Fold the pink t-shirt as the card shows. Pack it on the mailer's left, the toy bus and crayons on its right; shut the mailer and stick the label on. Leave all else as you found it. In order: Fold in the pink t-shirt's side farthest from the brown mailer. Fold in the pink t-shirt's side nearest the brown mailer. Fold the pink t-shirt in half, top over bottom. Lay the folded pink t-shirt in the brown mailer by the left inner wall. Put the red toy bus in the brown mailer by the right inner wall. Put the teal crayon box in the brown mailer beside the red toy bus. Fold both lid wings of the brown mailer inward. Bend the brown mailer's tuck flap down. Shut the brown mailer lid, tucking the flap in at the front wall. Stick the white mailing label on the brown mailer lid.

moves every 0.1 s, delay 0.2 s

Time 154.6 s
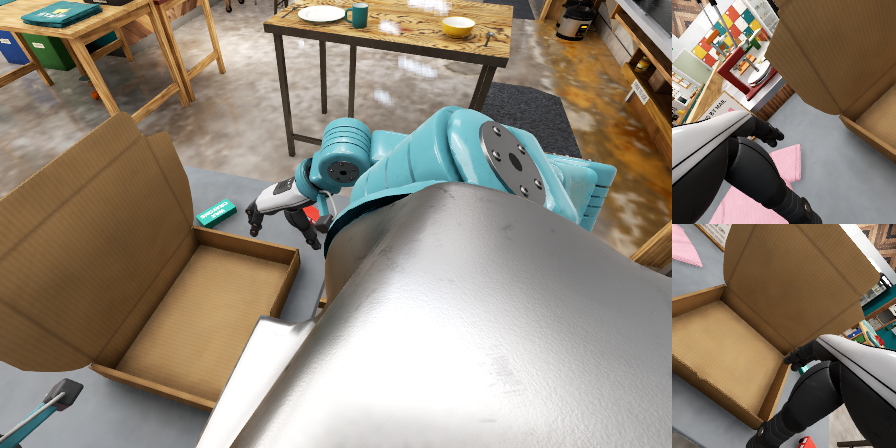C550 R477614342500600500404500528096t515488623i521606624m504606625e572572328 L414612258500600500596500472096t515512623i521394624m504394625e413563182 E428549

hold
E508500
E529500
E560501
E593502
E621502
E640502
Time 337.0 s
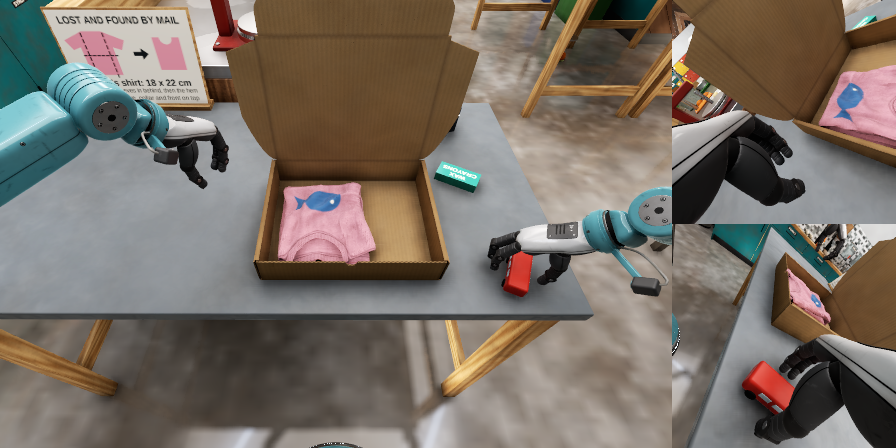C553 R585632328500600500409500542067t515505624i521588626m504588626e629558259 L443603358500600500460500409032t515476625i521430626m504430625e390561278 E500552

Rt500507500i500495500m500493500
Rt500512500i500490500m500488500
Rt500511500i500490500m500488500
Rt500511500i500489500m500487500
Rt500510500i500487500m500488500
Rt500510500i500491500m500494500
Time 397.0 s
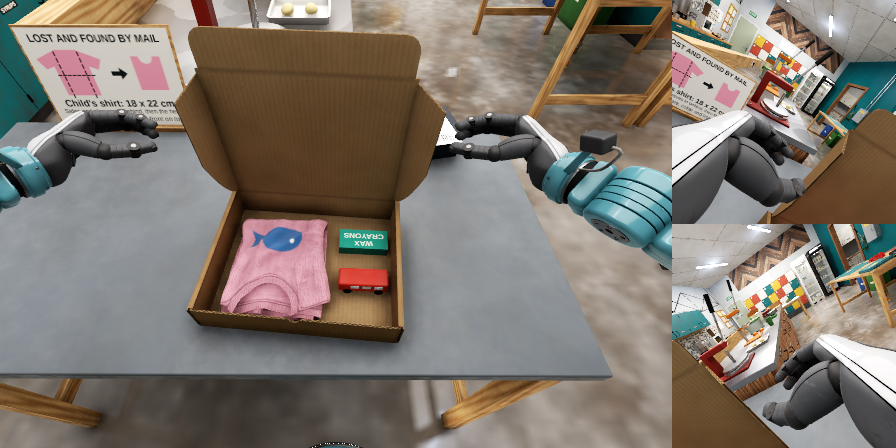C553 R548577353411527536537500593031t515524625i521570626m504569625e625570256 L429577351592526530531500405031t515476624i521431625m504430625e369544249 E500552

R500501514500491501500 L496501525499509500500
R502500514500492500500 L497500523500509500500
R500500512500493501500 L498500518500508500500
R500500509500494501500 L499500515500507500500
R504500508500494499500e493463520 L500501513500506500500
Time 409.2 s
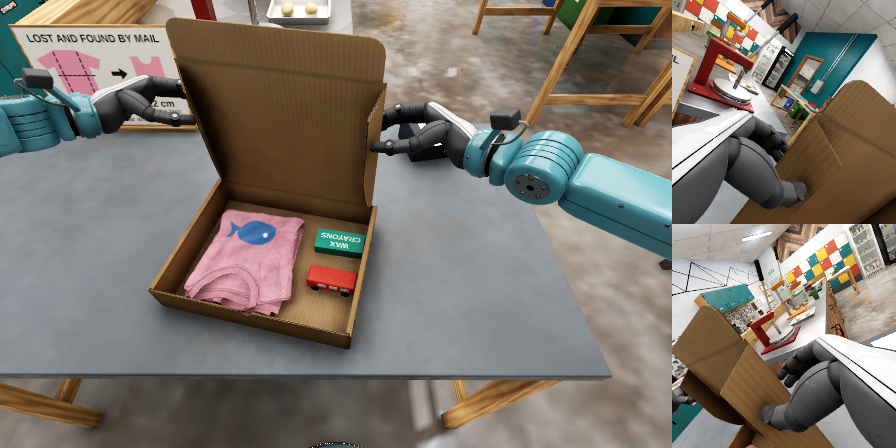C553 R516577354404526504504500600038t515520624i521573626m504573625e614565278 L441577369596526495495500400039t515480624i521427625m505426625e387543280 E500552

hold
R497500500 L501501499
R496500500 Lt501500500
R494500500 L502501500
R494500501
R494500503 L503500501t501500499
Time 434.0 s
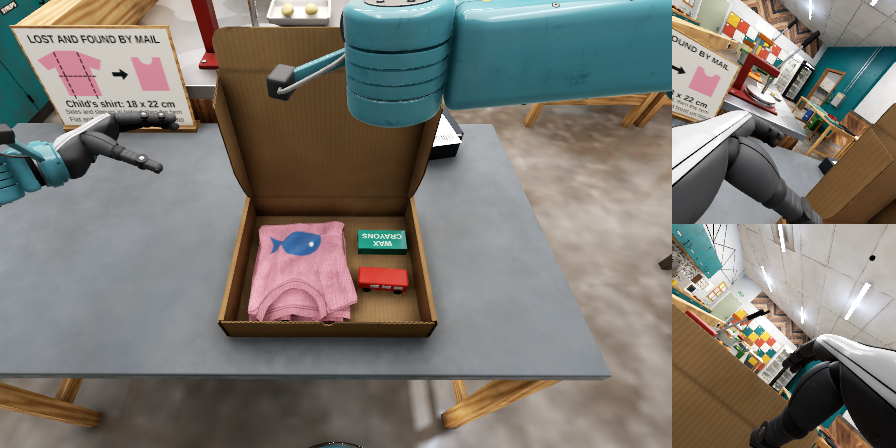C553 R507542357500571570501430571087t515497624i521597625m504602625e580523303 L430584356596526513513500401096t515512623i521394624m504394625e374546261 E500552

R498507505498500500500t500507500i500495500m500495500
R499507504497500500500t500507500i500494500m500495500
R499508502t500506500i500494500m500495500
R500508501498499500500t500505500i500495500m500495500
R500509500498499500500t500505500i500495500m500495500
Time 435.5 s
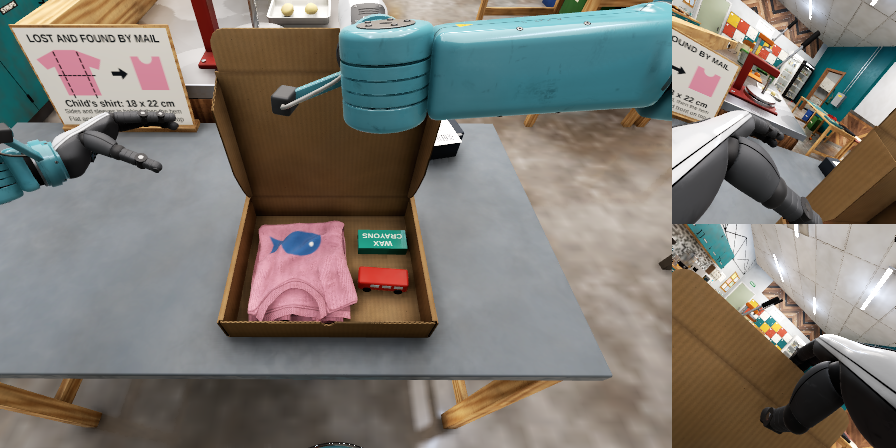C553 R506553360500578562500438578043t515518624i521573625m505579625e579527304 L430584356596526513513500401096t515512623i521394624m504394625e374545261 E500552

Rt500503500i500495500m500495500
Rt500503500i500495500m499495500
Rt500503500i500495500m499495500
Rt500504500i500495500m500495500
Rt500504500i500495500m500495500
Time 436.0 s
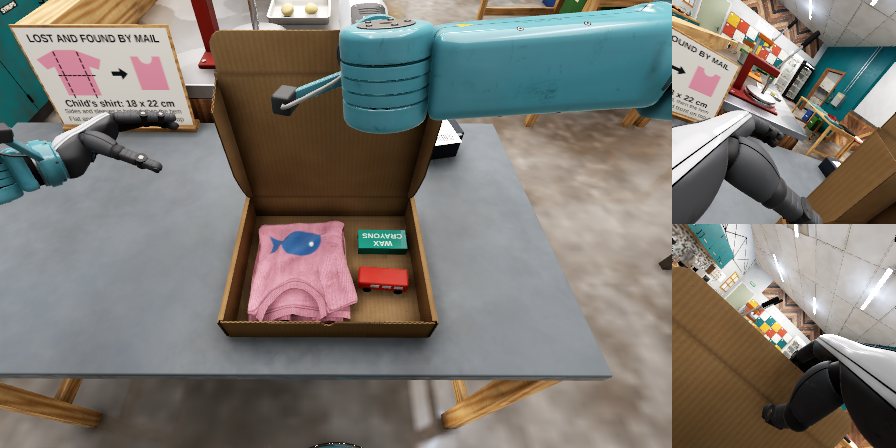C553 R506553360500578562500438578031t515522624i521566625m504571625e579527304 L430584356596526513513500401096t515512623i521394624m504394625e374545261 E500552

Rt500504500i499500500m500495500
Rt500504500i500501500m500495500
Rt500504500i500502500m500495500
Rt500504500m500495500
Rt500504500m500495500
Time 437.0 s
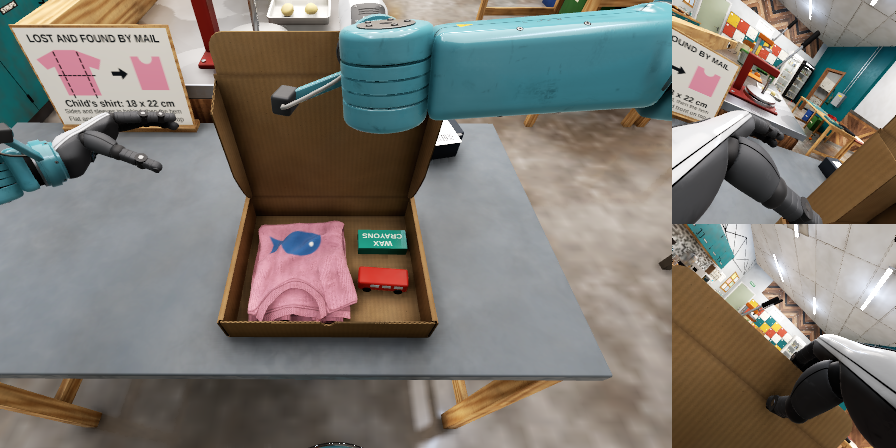C553 R506553360500578562500438578011t516533624i521563626m504556625e579527304 L430584356596526513513500401096t515512623i521394624m504394625e374545261 E500552

Rt500508497i500493498m500498498
Rt501514495i500490497m501497497
Rt501514495m501495498
Rm500494498
R500499500500500500500t501512496i499498500m500494497
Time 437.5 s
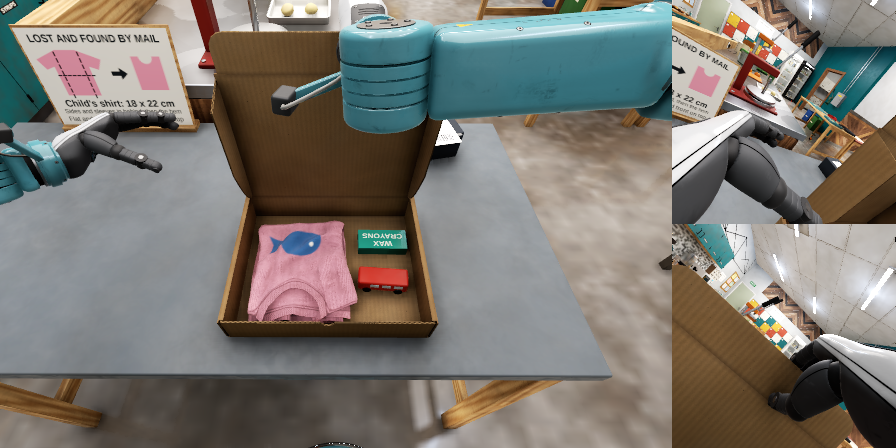C553 R506553360500578562500438578003t515537623i521557624m504554625e579527304 L430584356596526513513500401096t515512623i521394624m504394625e374545261 E500552

Rm500493497
R500500500503499500500t501512496i500497500
R500500501506499500500t501513496i500496499
R500501502508500500500
R500501502509500499500
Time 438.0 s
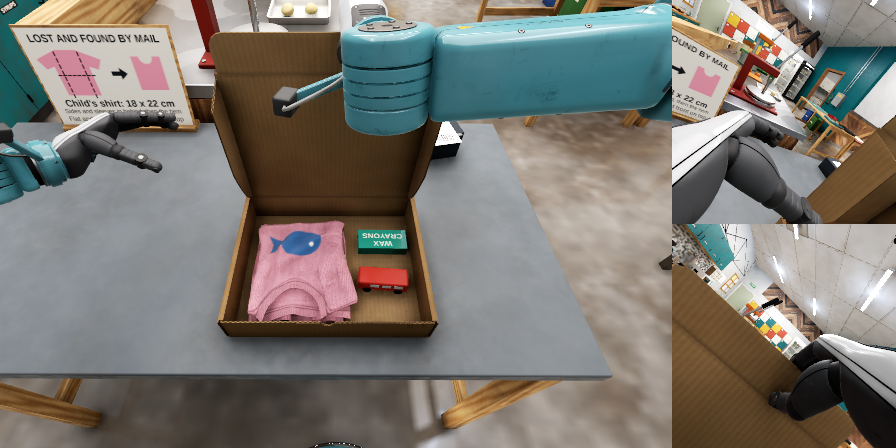C553 R506553360499577564499436577002t515538623i521556624m504553625e580527304 L430584356596526513513500401096t515512623i521394624m504394625e374545261 E500552

R500501502509500499500
R500502503510500500500
R500502503511500500500
R500502503512500500500
R500503503512500500500e497506501
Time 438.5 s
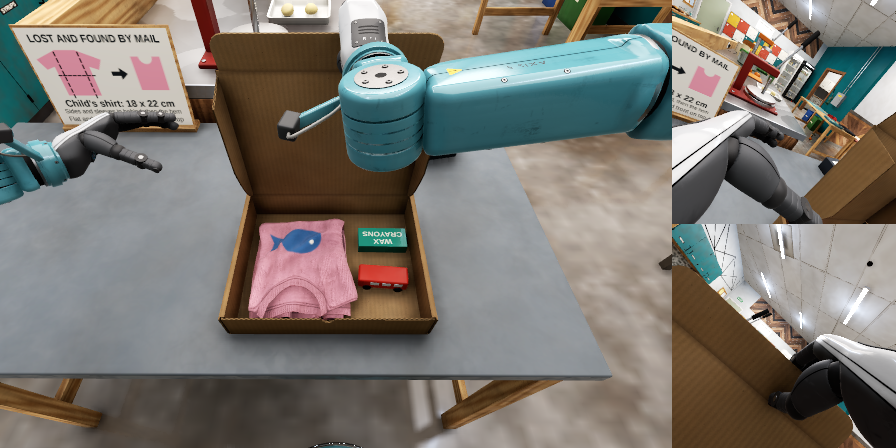C553 R506553362499566575499425566002t515537624i521557624m504552625e579530304 L430584356596526513513500401096t515512623i521394624m504394625e374545261 E500552

R500503504513500500500
R500504505514500500500
R500504505514500500500
R500504505514500499500
R500505505514500499500e492508502
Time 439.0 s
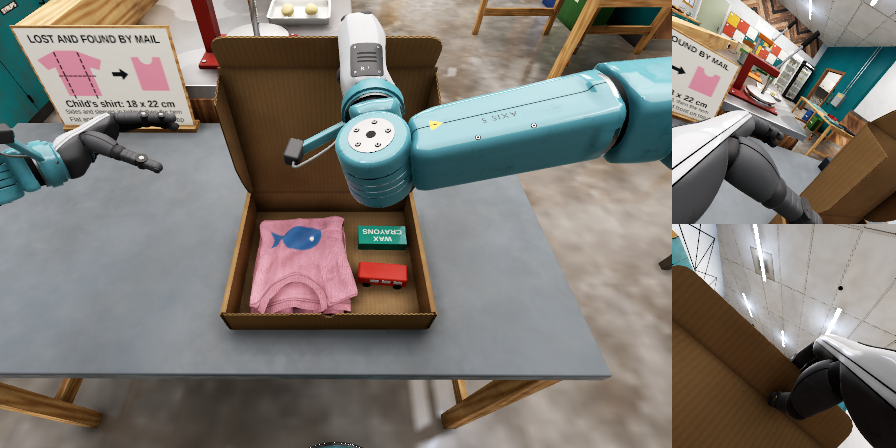C553 R506554364499549587500413549002t515538624i521557624m504552625e578534305 L430584356596526513513500401096t515512623i521394624m504394625e374546261 E500552

R500505506514500500500
R500505506514500500500
R500506506514500500500t502514495m501493496
R500506506514500500500
R500506506514500499500
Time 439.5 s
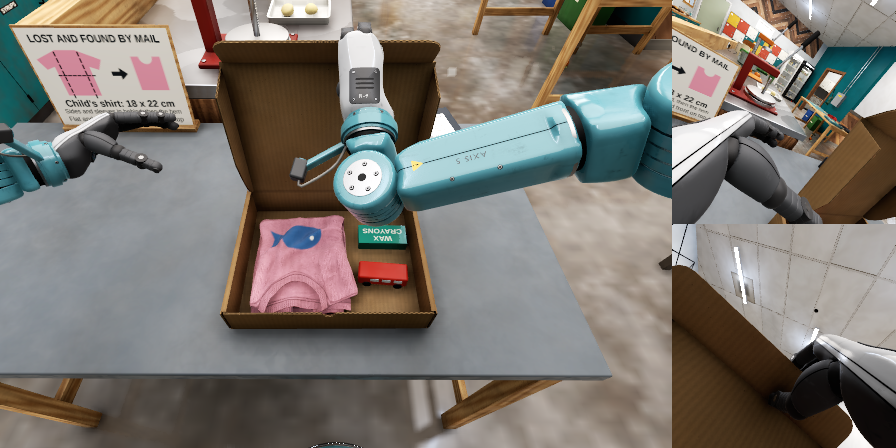C553 R506554367499527596500404527002t515538624i521557624m504553625e574539305 L430584356596526513513500401096t515512623i521394624m504394625e374545261 E500552

R500506506514500499500
R500507506513500500500e493521499
R500507506513500500500e494526497
R500506506512500500500e494526496
R500506506511500500500t501512495m500491495e493524496
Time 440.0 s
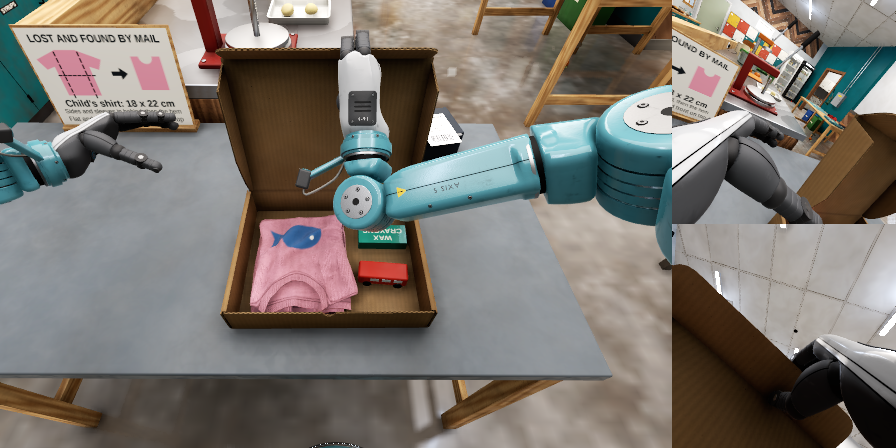C553 R506556369498504600500400504001t516539623i521557624m505553625e570546305 L430584356596526513513500401096t515512623i521394624m504394625e374545261 E500552

R500506506511500500500e493523496
R500506506510500500500e492521495
R500506506509501500500e490518495
R500506505509501500500e489515496
R500506505508500500500e490513496
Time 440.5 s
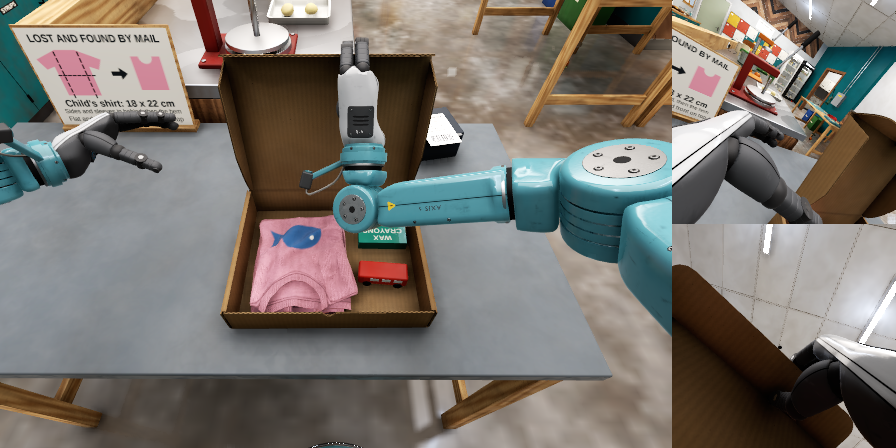C553 R505557372498485599500401485001t516539623i521557624m505553625e568558303 L430584356596526513514500401096t515512623i521394624m504394625e374546261 E500552

R500505504506500500500e491511496
R501504503
hold
hold
Rt502510497i500496500
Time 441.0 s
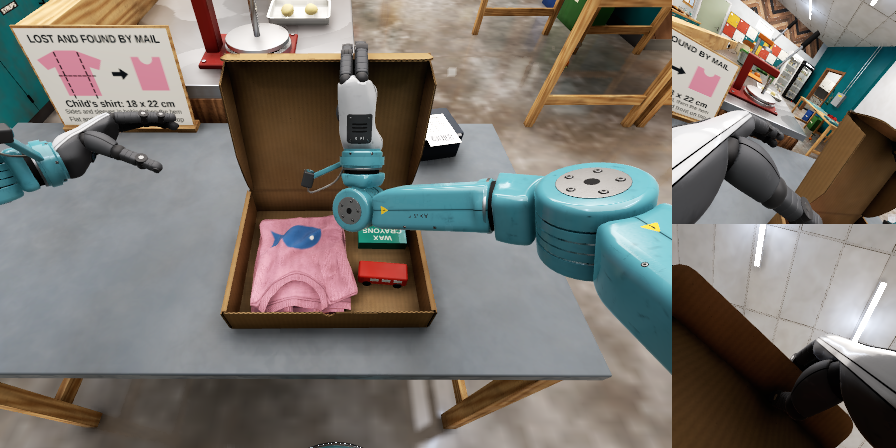C553 R505558373499475597500403475001t516540623i521557624m505553625e564564302 L430584356596526513513500401096t515512623i521394624m504394625e374546261 E500552

R500502500t501505499i500498500m500495498
R500502500498500500500t500499500i500500499m500499500
Ri500501499m500501500
Rt500498499m500501499
Rt500498500i500501500m500502499
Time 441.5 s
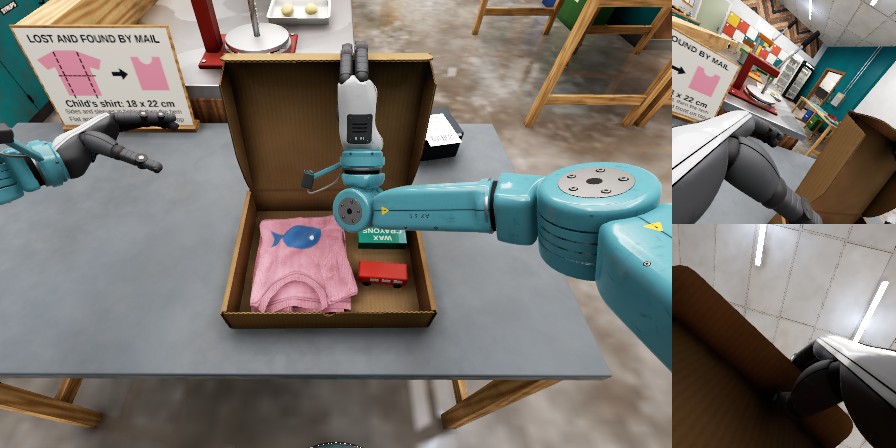C553 R505558373498476597500403476003t516539623i521558624m504555626e564563302 L430584356596526513513500401096t515512623i521394624m504394625e374546261 E500552

Rt500496500i500502500m500503499
R500501500498501500500t500489501i500509500m500512499
R500500498496501500500t500480501i500517500m500518499
R501499497495500500500t500471501i500524500m500520500
R501498497495500499500t500466499i499527498m500519500
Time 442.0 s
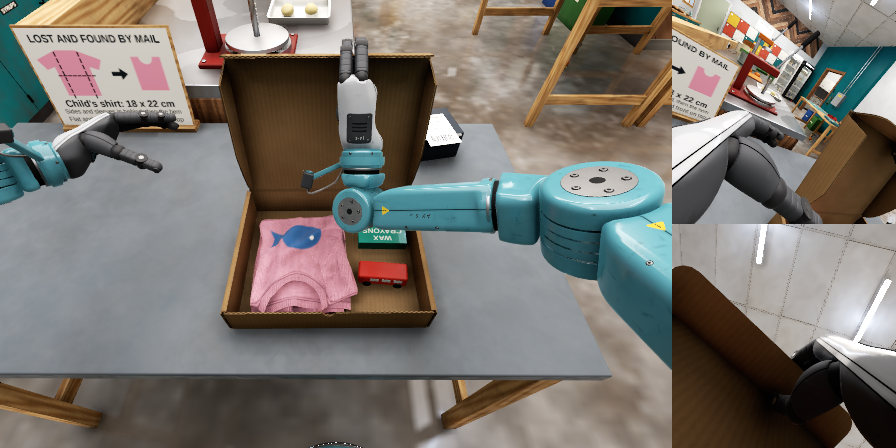C553 R505558373499478598500402478016t516534623i521568625m504563625e565563302 L430584356596526513513500401096t515512623i521394624m504394625e374545261 E500552

R501497497495500499500t500466497i499526497m500516500
R501497497495500500500t500473497i500512499m500511500
R500496496495500500500t500483497i500496501m500507500
R500496495495500500500t500501501i501491502m500501500
R500495493495500500500t499516504i500489502m500497500
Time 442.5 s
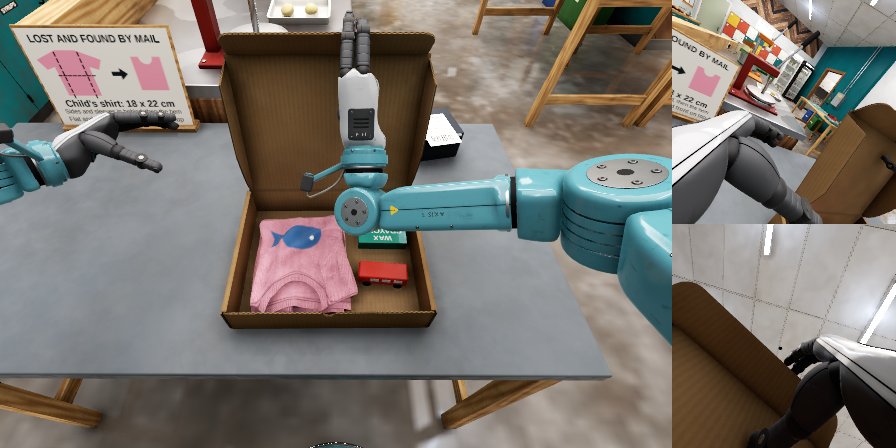C553 R505557371498487599500401487091t516490622i521602623m504590625e569561302 L430584356596526513513500401096t515512623i521394624m504394625e374545261 E500552

R500495492496500500500t500524504i500490502m500494500
R500494492496500500500t500524502i500489501m500494499
R499494492495500500500t500517500i500491500
R499495493496500500500t500495499i500503499m500504500
R500497495497500500500m500505501
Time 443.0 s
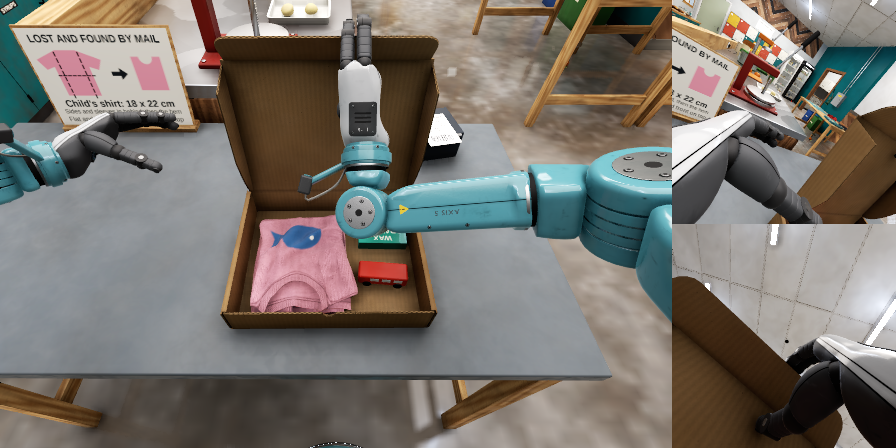C553 R505554367498496600499400496057t516512625i521584626m504585625e574559302 L430584356596526513513500401096t515512623i521394624m504394625e374545261 E500552

hold
R500499499
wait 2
R500501501
R500503501500499501500
R499505500
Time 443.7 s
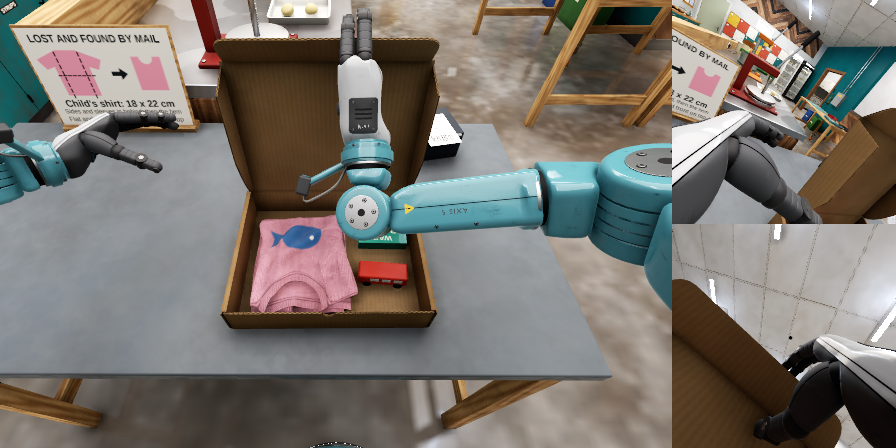C553 R505553365498500600499400500069t515504624i521589625m504589625e575558302 L430584356596526513513500401096t515512623i521394624m504394625e374545261 E500552

R500506499
R500505496e499500500
R500505494
R500505493
R500506493
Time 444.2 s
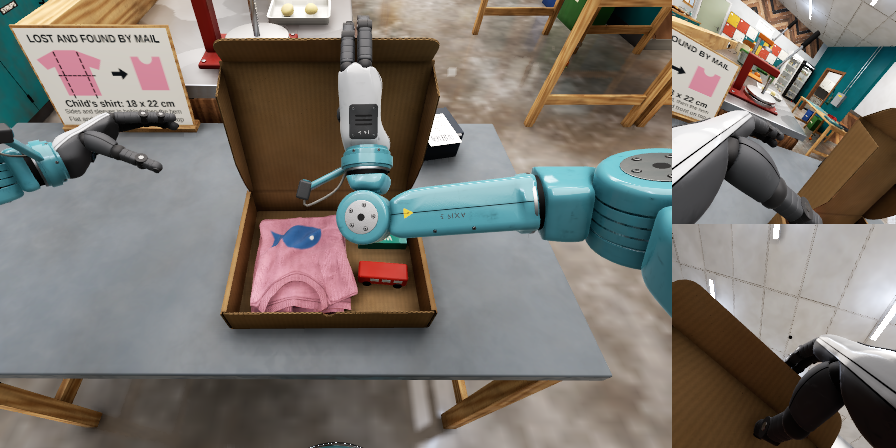C553 R505556364497500600500400500070t515504624i521589625m504589625e575559302 L430584356596526513513500401096t515512623i521394624m504394625e374545261 E500552

R500507494
R500508495i500498501
R500509496
R500509496i500496501
R500509497i500494501
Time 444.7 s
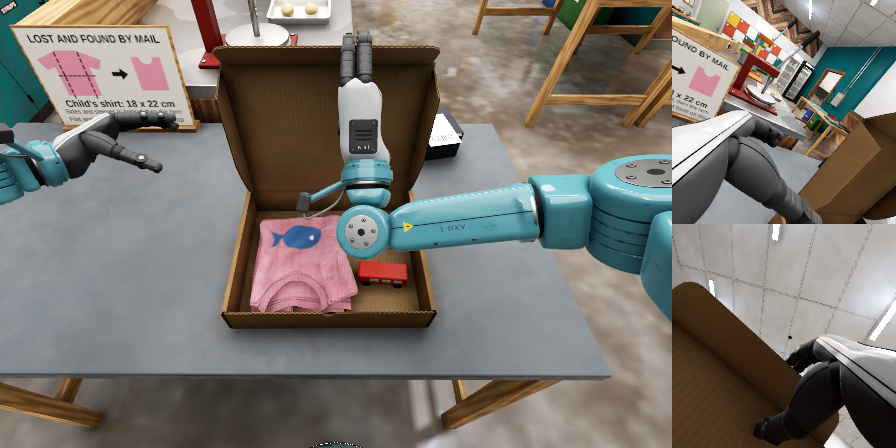C553 R505558361497500600500400500071t515504624i521593625m504589625e575561301 L430584356596526513513500401096t515512623i521394624m504394625e374546261 E500552

R500510498i500493501
R500510498i500492501
R500511498
R500511499i500492500
R500511500e497503500
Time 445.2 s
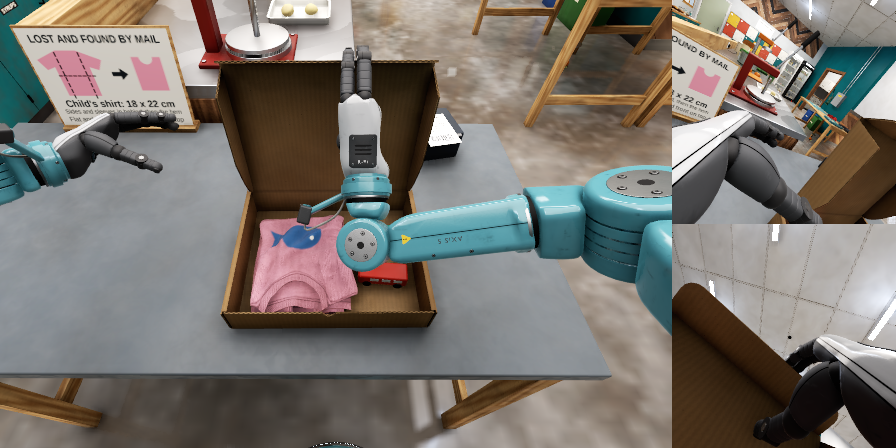C553 R505562359497499600500400499072t515504624i521592625m504590625e575563301 L430584356596526513513500401096t515512623i521394624m504394625e374546261 E500552

R500511501i500493500m500498499e497502500
R500511502
R500512502i500492501m500496500
R500512503
R500512503m500495500
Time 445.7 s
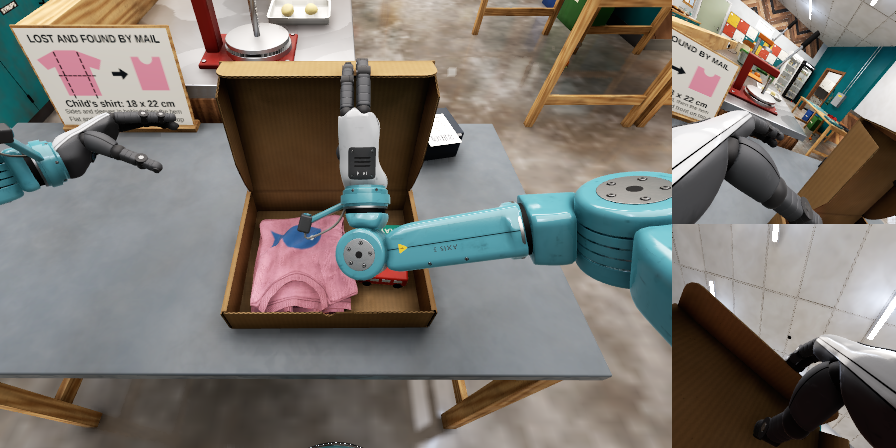C553 R505566359497499600501400499072t515504624i521591625m504592625e574565300 L430584356596526513513500401096t515512623i521394624m504394625e374545261 E500552

R500512504i500491500
R500511504m500495500
R500509504
R500508504m500495500
R500507504
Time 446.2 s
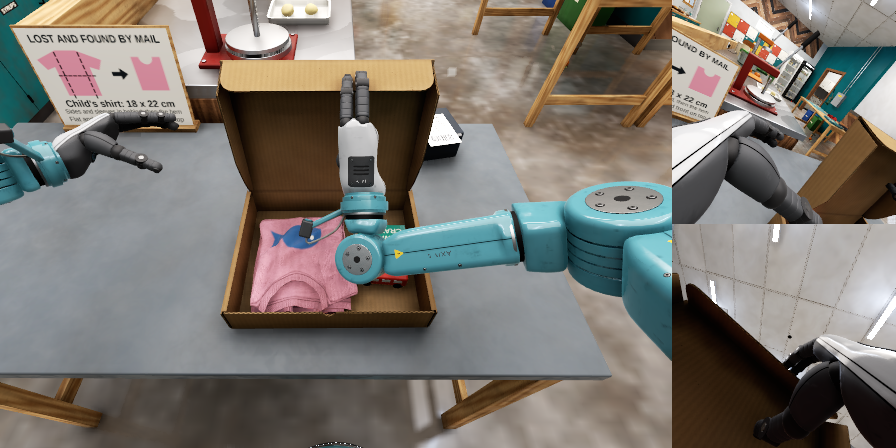C553 R505571360497499600500400499071t515504624i521589625m504590625e572567299 L430584356596526513513500401096t515512623i521394624m504394625e374546261 E500552

hold
hold
hold
R499497499498500500500t500495500i499498501m500501500
R498491497497500500500t500490500i499506501m500508500
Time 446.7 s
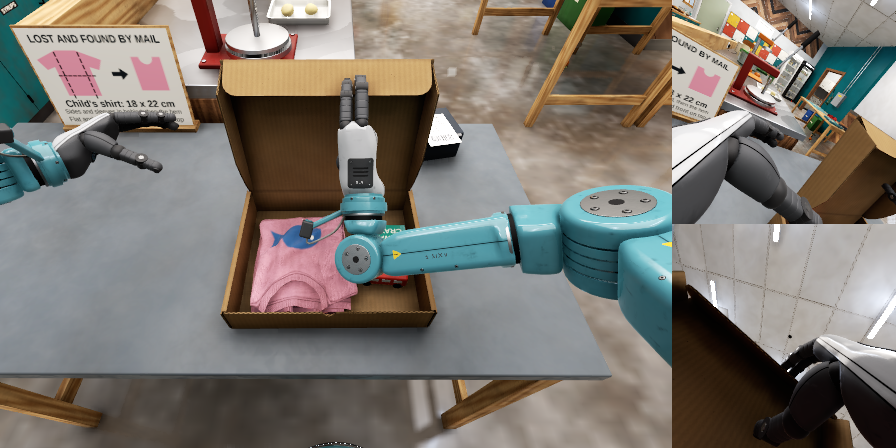C553 R505572361497499600500400499070t515504624i521589625m504590625e572568299 L430584356596526513513500401096t515512623i521394624m504394625e374546261 E500552

R497485496496500499500t500485499i500513500m500516500
R497483496495500499500i500513499m500517500e505487505
R498481497492501500500i501509497m500512499e506485505
R499482498489501500500m500503500e508486504
R500484499487500500500i501503498m500498500e510487503
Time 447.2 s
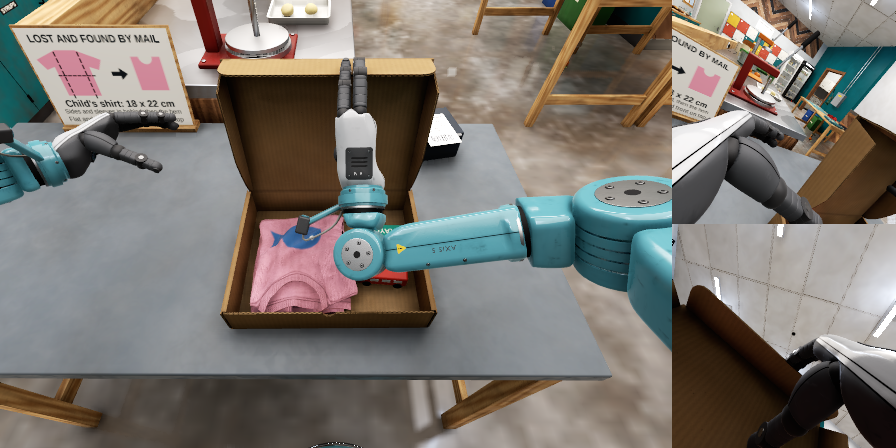C553 R504567359497504600500400504096t515490623i521603625m504604626e574565300 L430584356596526513513500401096t515512623i521394624m504394625e374545261 E500552

R500486499486500500500e509487502
R501488500486500500500i500503499e507488502
R500490500486500500500e506489502
R500493501486500499500e504491502
R500494503486500500500e503489502
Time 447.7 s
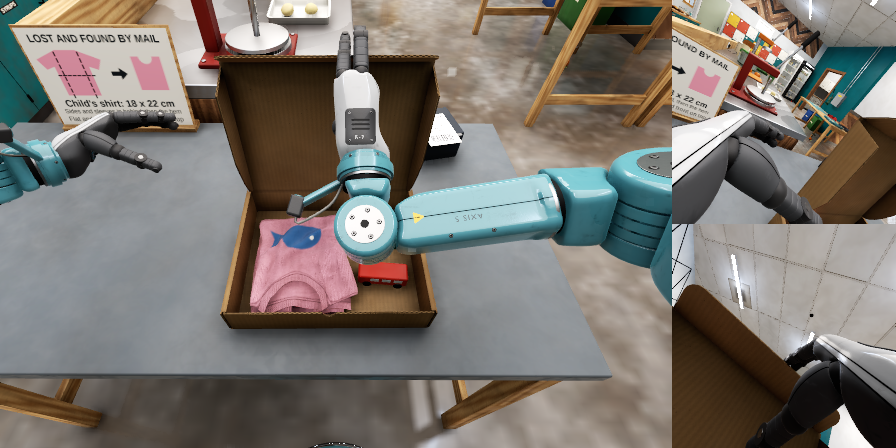C553 R504559358498527596500404527096t515488623i521604625m504607625e578558302 L430584356596526513513500401096t515512623i521394624m504394625e374545261 E500552

R500495504486500500500e502489502
R500495504487500500500i500501500
R500496506486500500500
R500496507486500500500
R500496507486500500500
